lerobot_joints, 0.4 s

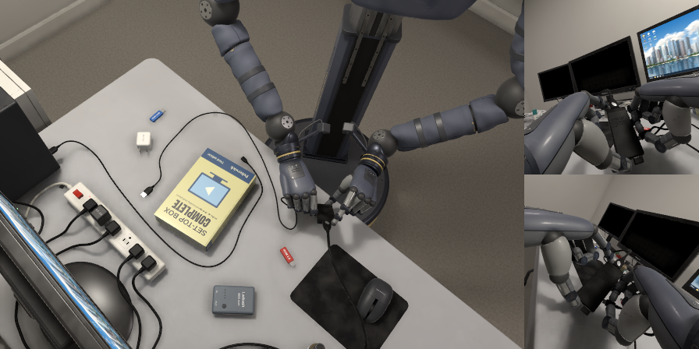R joints -4 33 -47 91 101 16 -65, 428 -106 47, 43 31 -85, 81 28 51, 1, tips 17 34 107, 19 54 109, 7 45 63, -10 43 56, -22 41 51. L joints 20 17 -91 74 -81 -59 149, 428 -55 71, 60 -52 -61, -74 -6 -67, 61, tips 15 5 124, 15 -97 125, 7 -45 63, -10 -43 56, -22 -42 51. Torso joints 830. Base. Camera 880 -230 1028, -48 0 -88, -14 99 7
{"right_j1.pos": -3.9, "right_j2.pos": 33.2, "right_j3.pos": -47.1, "right_j4.pos": 91.4, "right_j5.pos": 101.3, "right_j6.pos": 16.0, "right_j7.pos": -65.4, "right_grip.pos": 1, "right_thumb_x.pos": 17.4, "right_thumb_y.pos": 34.1, "right_thumb_z.pos": 106.8, "right_index_x.pos": 18.7, "right_index_y.pos": 54.0, "right_index_z.pos": 108.5, "right_middle_x.pos": 6.5, "right_middle_y.pos": 45.2, "right_middle_z.pos": 62.8, "right_ring_x.pos": -10.2, "right_ring_y.pos": 43.0, "right_ring_z.pos": 56.2, "right_little_x.pos": -21.7, "right_little_y.pos": 41.1, "right_little_z.pos": 50.9, "left_j1.pos": 20.5, "left_j2.pos": 17.0, "left_j3.pos": -91.5, "left_j4.pos": 74.2, "left_j5.pos": -81.2, "left_j6.pos": -59.1, "left_j7.pos": 148.9, "left_grip.pos": 64, "left_thumb_x.pos": 14.8, "left_thumb_y.pos": 5.1, "left_thumb_z.pos": 124.1, "left_index_x.pos": 14.7, "left_index_y.pos": -96.7, "left_index_z.pos": 125.0, "left_middle_x.pos": 6.6, "left_middle_y.pos": -45.3, "left_middle_z.pos": 62.8, "left_ring_x.pos": -9.9, "left_ring_y.pos": -42.8, "left_ring_z.pos": 55.8, "left_little_x.pos": -22.0, "left_little_y.pos": -41.9, "left_little_z.pos": 50.9, "t1.pos": 829.5, "forward.pos": 0.0, "left.pos": 0.0, "turn_left.pos": 0.0}

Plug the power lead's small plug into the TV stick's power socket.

{"right_j1.pos": -4.1, "right_j2.pos": 33.1, "right_j3.pos": -47.1, "right_j4.pos": 91.2, "right_j5.pos": 100.3, "right_j6.pos": 16.0, "right_j7.pos": -64.6, "right_grip.pos": 0, "right_thumb_x.pos": 18.3, "right_thumb_y.pos": 40.1, "right_thumb_z.pos": 103.8, "right_index_x.pos": 19.9, "right_index_y.pos": 48.6, "right_index_z.pos": 104.9, "right_middle_x.pos": 6.5, "right_middle_y.pos": 45.2, "right_middle_z.pos": 63.8, "right_ring_x.pos": -10.7, "right_ring_y.pos": 42.5, "right_ring_z.pos": 56.3, "right_little_x.pos": -21.3, "right_little_y.pos": 41.1, "right_little_z.pos": 51.0, "left_j1.pos": 20.4, "left_j2.pos": 16.9, "left_j3.pos": -91.5, "left_j4.pos": 74.1, "left_j5.pos": -81.3, "left_j6.pos": -59.3, "left_j7.pos": 149.0, "left_grip.pos": 48, "left_thumb_x.pos": 17.0, "left_thumb_y.pos": -27.7, "left_thumb_z.pos": 124.4, "left_index_x.pos": 16.8, "left_index_y.pos": -65.2, "left_index_z.pos": 125.0, "left_middle_x.pos": 6.6, "left_middle_y.pos": -45.4, "left_middle_z.pos": 62.8, "left_ring_x.pos": -10.0, "left_ring_y.pos": -43.0, "left_ring_z.pos": 55.5, "left_little_x.pos": -21.6, "left_little_y.pos": -42.0, "left_little_z.pos": 51.1, "t1.pos": 829.5, "forward.pos": 0.0, "left.pos": 0.0, "turn_left.pos": 0.0}
